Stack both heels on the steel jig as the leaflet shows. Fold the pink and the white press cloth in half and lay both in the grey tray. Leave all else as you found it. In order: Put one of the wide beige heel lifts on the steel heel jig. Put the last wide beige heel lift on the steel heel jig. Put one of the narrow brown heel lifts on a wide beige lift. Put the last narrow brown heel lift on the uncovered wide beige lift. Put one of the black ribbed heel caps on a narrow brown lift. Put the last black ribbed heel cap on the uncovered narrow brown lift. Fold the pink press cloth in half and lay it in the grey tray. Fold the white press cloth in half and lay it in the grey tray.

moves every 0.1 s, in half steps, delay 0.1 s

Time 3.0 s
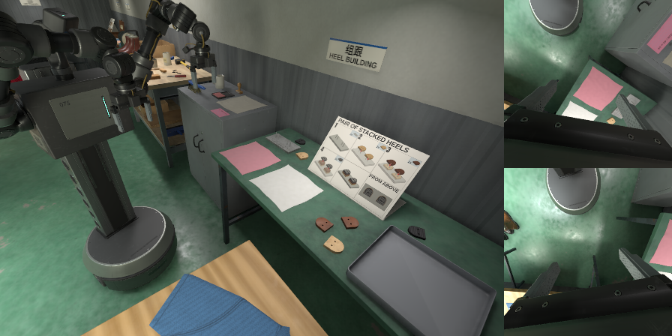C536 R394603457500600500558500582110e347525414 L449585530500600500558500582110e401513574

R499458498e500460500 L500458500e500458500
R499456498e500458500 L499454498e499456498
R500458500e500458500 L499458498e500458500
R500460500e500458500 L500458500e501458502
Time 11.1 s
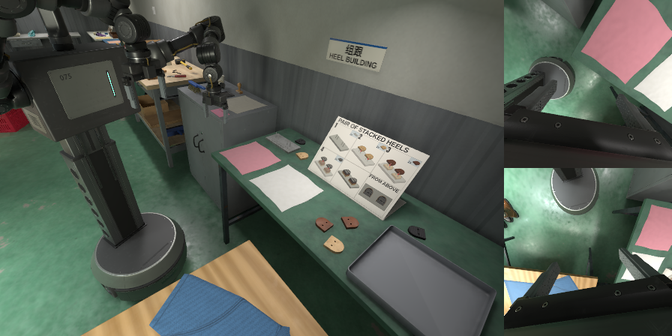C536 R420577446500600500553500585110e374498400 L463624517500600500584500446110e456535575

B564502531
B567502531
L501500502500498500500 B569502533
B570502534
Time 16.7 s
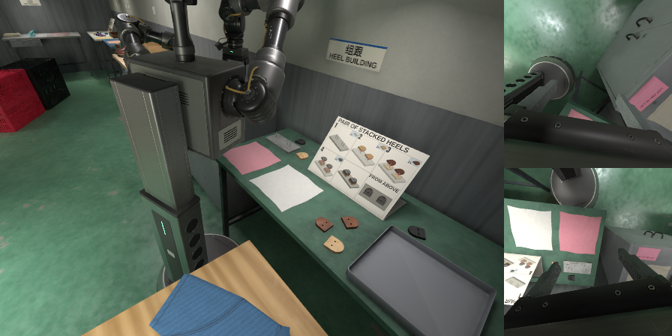C536 R488579529500600500421500562091e532498483 L413625575500600500556500583110e357535571

R589548502500548500500
R605556499500558500500
R611558497500562500500
R612560491500564500500
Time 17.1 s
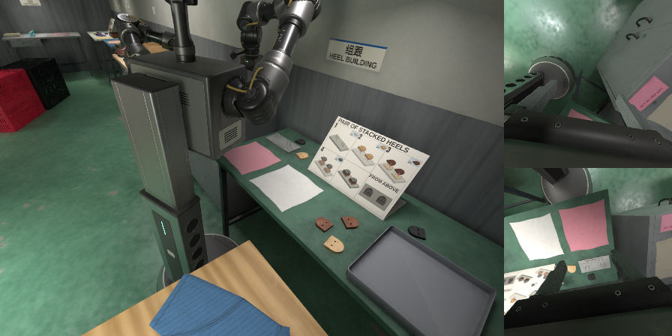C536 R509591529499600500452500588082e549506482 L414625575500600500556500583110e357535571

R609558485502564499500
R609558478502564499500
R608558474500566500500
R608558468500568500500
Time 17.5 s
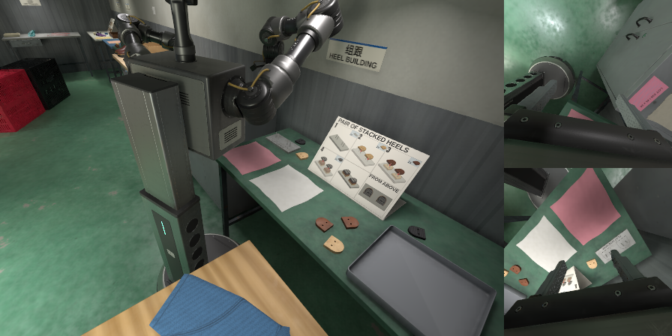C536 R529602526500600500491499600082e562513478 L414625575500600500556500583110e357535571

R607556464499568498500e573540453
R605554455499568498500e569538446
R602552451502568499500e569542439
R599550445502568499500e565544431
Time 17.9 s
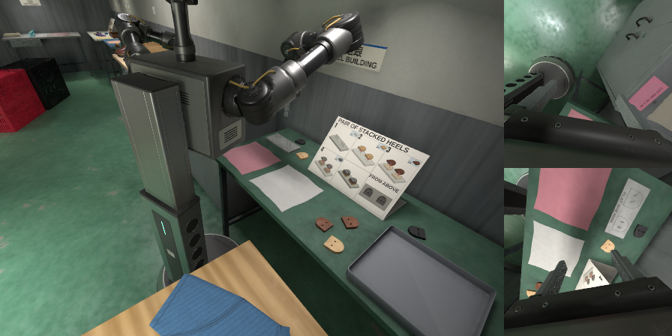C536 R551614517500600500541500591082e579523468 L414625575500600500556500583110e357535571

R597550439500568500500e560544428
R596548434500568500500e555542422
R594546428499566498500
R590544421499568498500
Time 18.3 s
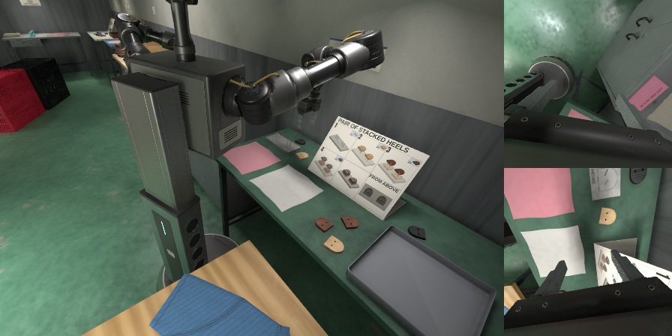C536 R574625502500600500583500555082e594535448 L414625575500600500556500583110e357535571

R585542418500566500500
R581542413502566499500
R577540411500566497500
R572538405499570498500e515534405
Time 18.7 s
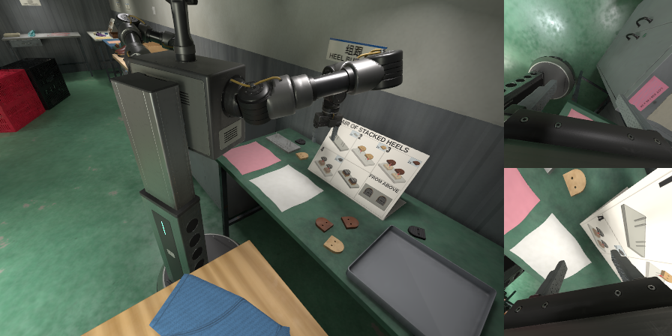C536 R591634483500600500600500509082e601544427 L414625575500600500556500583110e357535571

R565538400500572500500e509534397
R554538396500576500500
R545538391500578500500
R534538384499580498500
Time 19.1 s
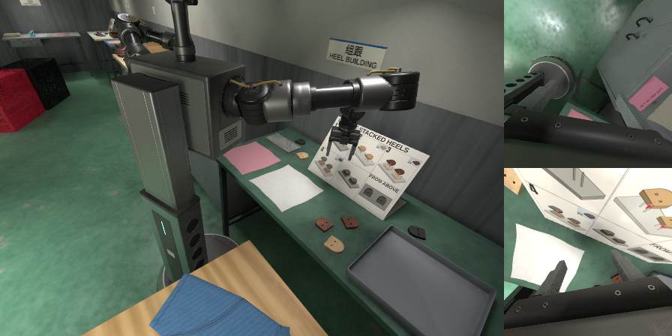C536 R602642464500600500592500461082e602550410 L414625575500600500556500583110e357535571

R523538383499582498500
R509536379499584498500
R497534379500586500500
R485532381500584500500
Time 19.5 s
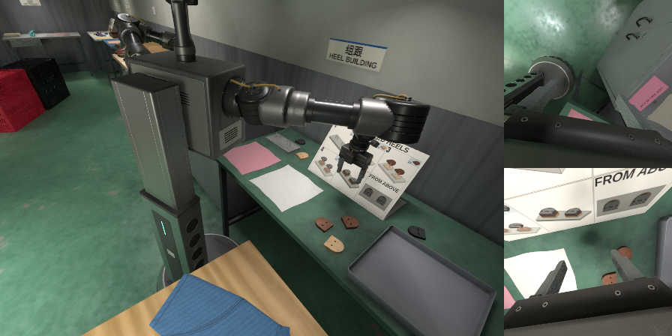C536 R605650436500600500547500411082e594563380 L414625575500600500556500583110e357535571

R475532381500584500500e441542390
R463528383500582500500e432520395
R456526383497580500500e427494402 Le500496500
R447524388497578500500e425472411 Le500500497
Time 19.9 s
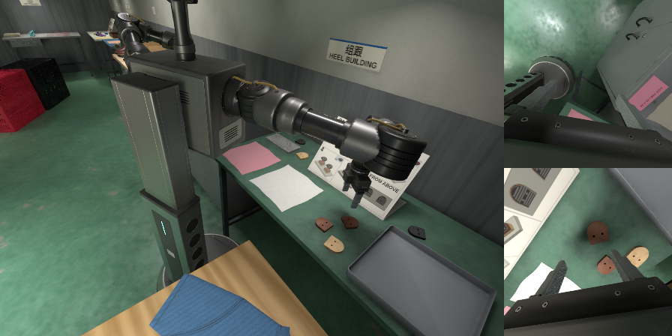C536 R598657411500600500488500401082e580568357 L414625575500600500556500583110e357534571

R443520392499574498500e422472417
R439516397500570500500
R441514409500562500500
R449512428500548500500
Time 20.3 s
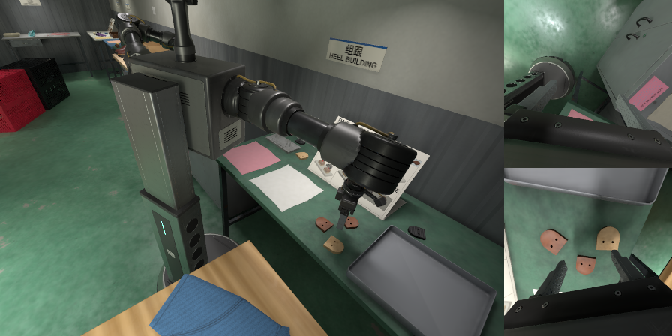C536 R587660392500600500445500416082e566564345 L414625575500600500556500583110e357534571

R464508452500534500500
R480506475501518502500
hold
R500502497498502501500
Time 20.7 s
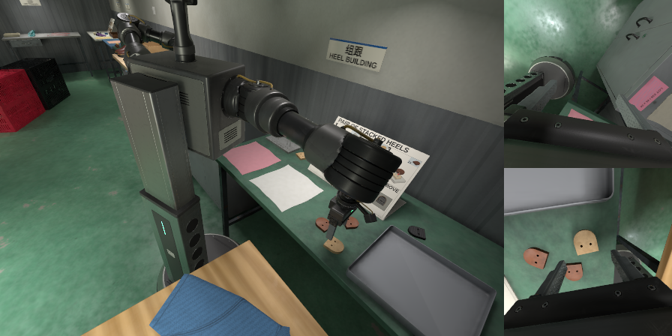C536 R580662383500600501428500430082e554562337 L414625575500600500556500583110e357534571

R500500500
R500500500500500500500
hold
hold
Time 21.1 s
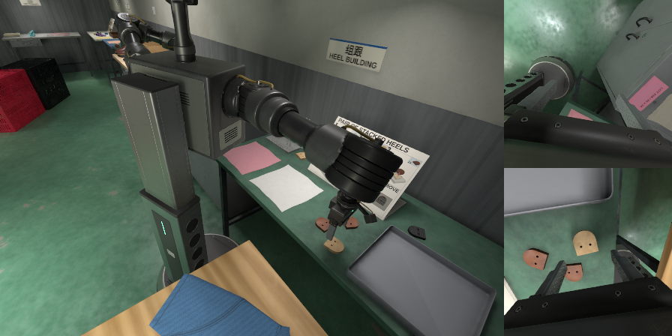C536 R580662383500600500428500431082e555562337 L414625575500600500556500583110e357534571

hold
hold
R503514500e503512500
R504532502500498500500e509518505
R507548502500496500500e518522509
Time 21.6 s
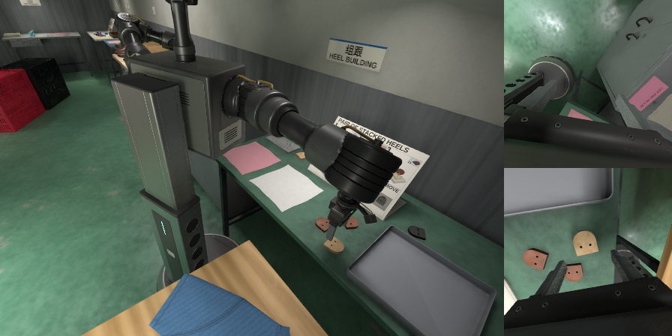C536 R580663383500600500428500431082e555563337 L414625575500600500556500583110e357534571

R506558501e520524512
R504556502500498500500e519526513
R503550500
R500540500
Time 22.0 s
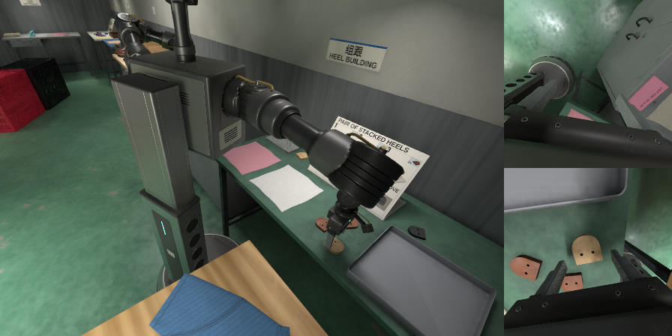C536 R582674383499600500430500429082e559568340 L414624575500600500556500583110e357534571

R500528500500500500468
R500516500
R500508500
hold
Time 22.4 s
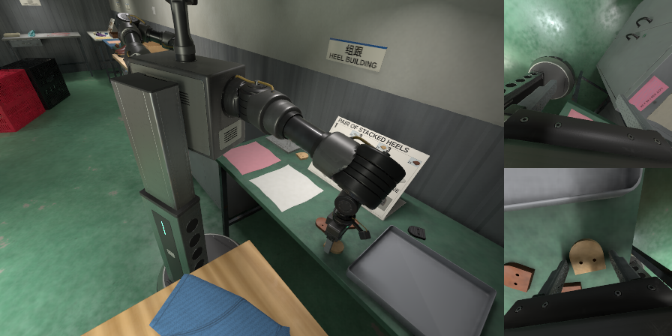C536 R582681383499600500430499429061e562571342 L414625575500600500556500583110e357534571

hold
hold
R500500500500498500492
hold
hold
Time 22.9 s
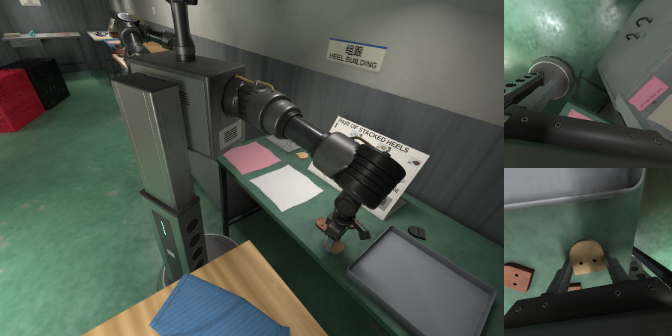C536 R582681383499600500430499428057e562571342 L414625575500600500556500583110e357534571

R500478500
R498454504
R494430521500496497500e485480491
R489422543499490498500
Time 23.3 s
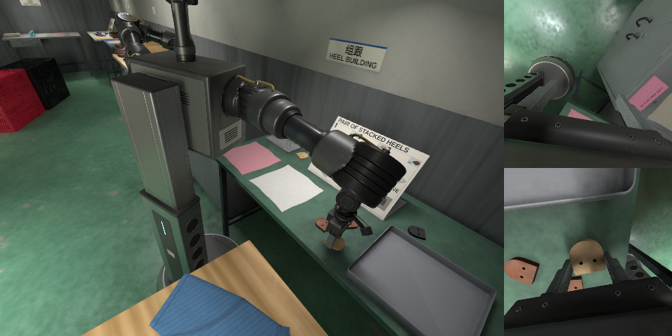C536 R581675384500600500430500428057e561568340 L414625575500600500556500583110e357534571

R481436578500480500500
R475466606500472503500
R472488621498470501500
R470498625500468500500
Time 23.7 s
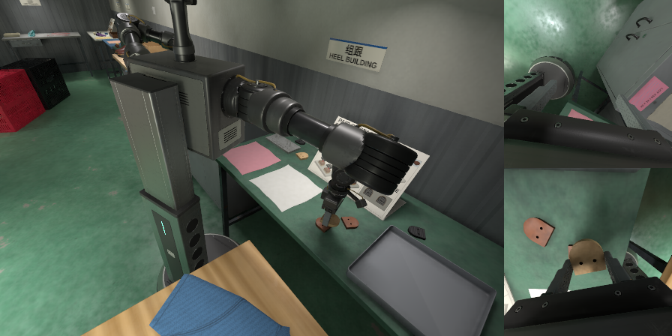C536 R577664405500600500445500417057e574566352 L414625575500600500556500583110e357534571

R469500623500468500500
R469498623501468502500
R470498625501470502500
R473500625500470500500e567510667
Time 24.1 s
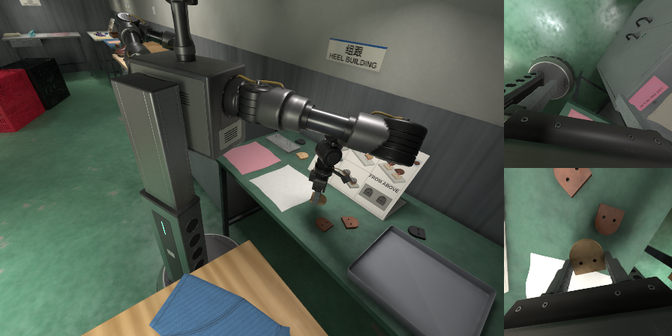C536 R571663431500600500465500406057e595569382 L414625575500600500556500583110e357534571

R478500624500470500500e547502671
R480500625500470500500
R482500626500470500500
R483500628500470500500
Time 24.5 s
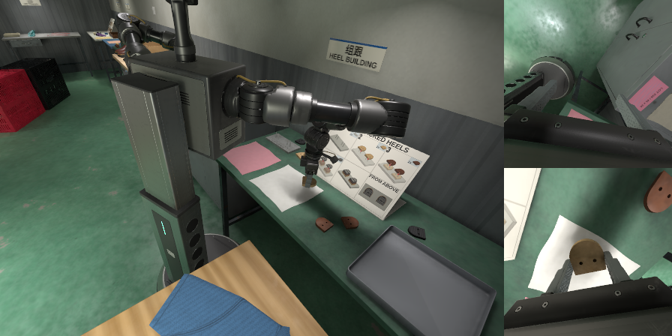C536 R567664454500600499484499401057e602570408 L414625575500600500556500583110e357534571

R484498626503470500500
R486500625503470500500
R488500624500470500500e476496616
R489500625500472500500e467494615
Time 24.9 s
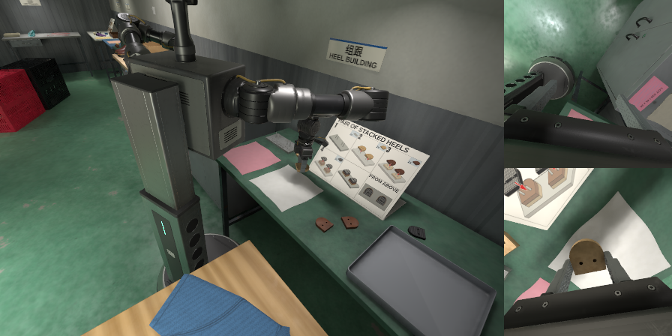C536 R565664481500600500506500400057e601570437 L414625575500600500556500583110e357534571

R490498627502472499500e464490604
R490500624502472499500
R492500626502470499500
R492498626503472500500
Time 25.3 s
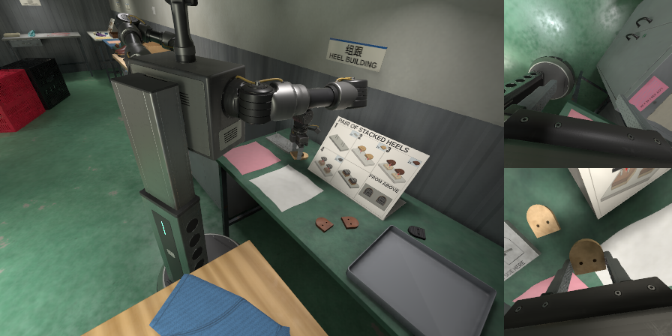C536 R563664508500600499527499404057e594569460 L414625575500600500556500583110e357535571

R493500624501472502500
R494500626500472500500
R497500619502474499500
R496500609503476497500
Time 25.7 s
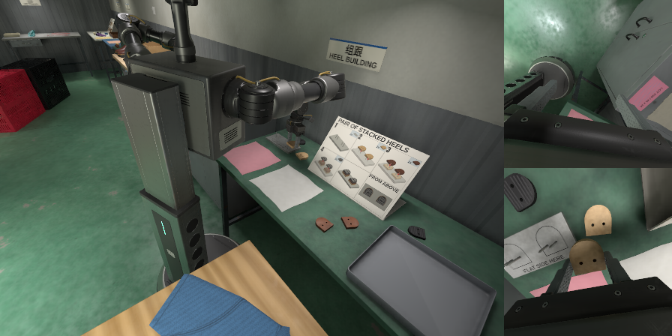C536 R562664538499600499549500413057e577569485 L414625575500600500556500583110e357535571

R499500584502482499500
R500500557502486499500
R501500530
R500500510
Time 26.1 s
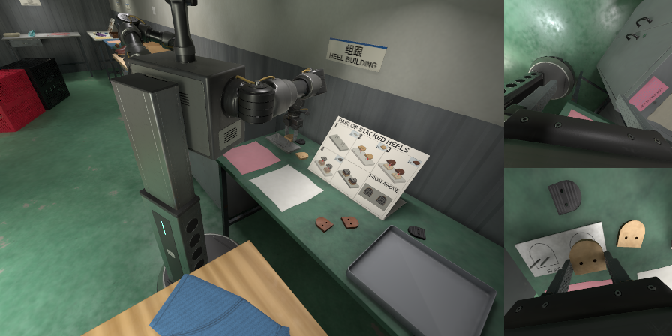C536 R562664551500600500558500418057e566570495 L414625575500600500556500583110e357535571

hold
R502500499
hold
hold
R500500500
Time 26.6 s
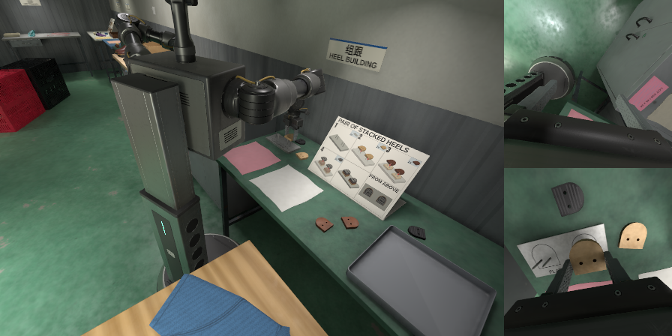C536 R562664552500600500557500418057e565570495 L414625575500600500556500583110e357535571

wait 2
R494502502500498500500
R488506504
R491508505
R497510503
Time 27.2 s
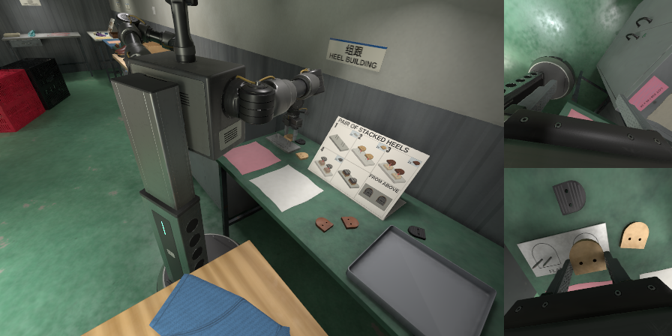C536 R561665552500600500558500419057e564571496 L414625575500600500556500583110e357535571

R502512499
R502514499
R502514499
R500512500
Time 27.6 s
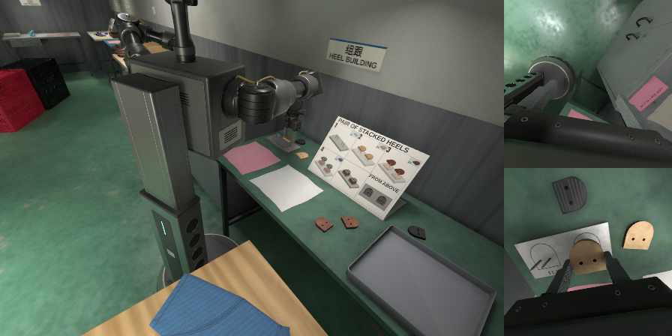C536 R561668552500600500558500419057e563573497 L414625575500600500556500583110e357535571

hold
R500502500
hold
hold
R500514500
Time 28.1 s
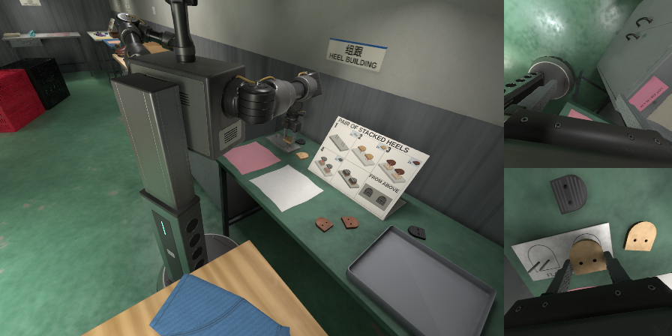C536 R561669552500600500558500419057e563574497 L414625575500600500556500583110e357535571

R500528500
R500534500
R500532500
R500524500
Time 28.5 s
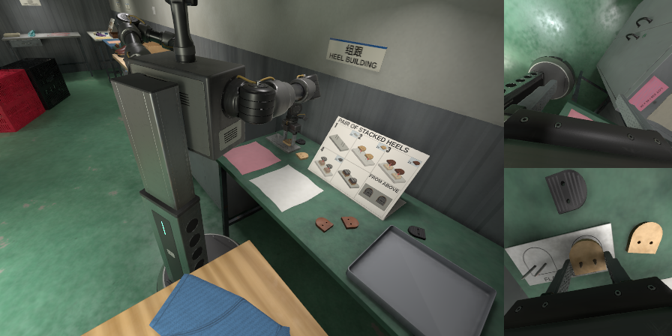C536 R561674552500600500558500419057e561577497 L414625575500600500556500583110e357535571

R500512500500500500521
hold
hold
R500502500
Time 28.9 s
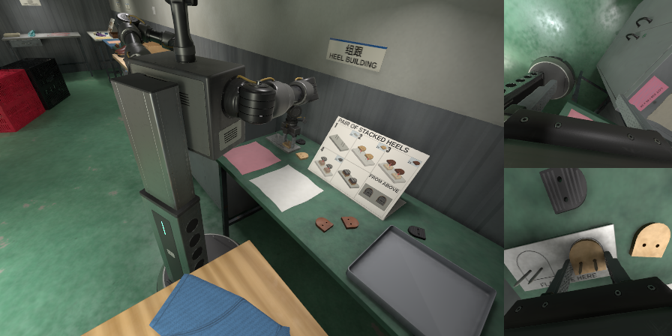C536 R561677552500600500558500419067e560580498 L414625575500600500556500583110e357535571

hold
hold
R500496500
R500480500
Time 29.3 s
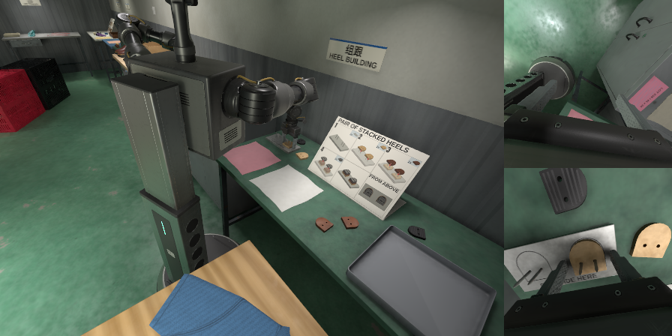C536 R561677552500600500558500419078e560580498 L414625575500600500556500583110e357535571

R500462497
R505440493503502497500e531448487
R513430481505506493504
R534446454510516484500
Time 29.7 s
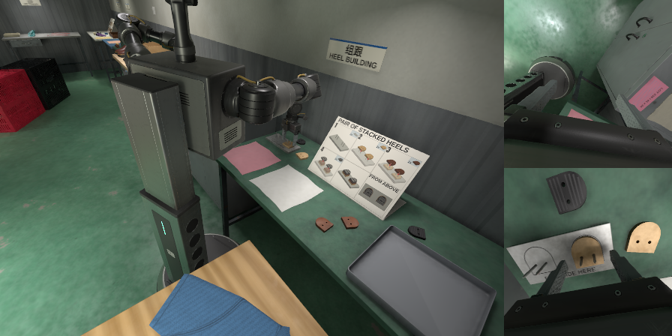C536 R561670552501600501558500418078e563574496 L414625575500600500556500583110e357534571

R553474426515526475500
R559494418517528470500
R554504424516526472500
R541506443509520477500
